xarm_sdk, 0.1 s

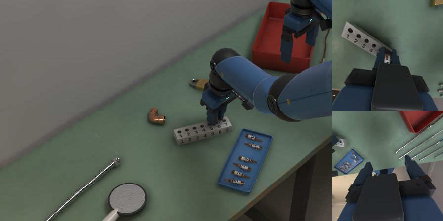R 545 -198 1012, 0 0 -100, 0 -100 0, 94. L 625 42 861, 17 0 -98, 0 -100 0, 20. Camera -166 815 1965, 57 -44 -69, -65 -75 -7
right.set_servo_cartesian([545.0, -197.6, 1011.8, -180.0, 0.0, 0.0])
right.set_gripper_position(850)
left.set_servo_cartesian([624.8, 42.2, 860.7, -179.8, -10.0, 0.1])
left.set_gripper_position(177)

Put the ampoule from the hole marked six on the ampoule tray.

right.set_servo_cartesian([544.9, -197.5, 1011.9, -180.0, 0.0, 0.0])
left.set_servo_cartesian([624.9, 42.1, 861.3, -179.8, -10.0, 0.1])
left.set_gripper_position(75)
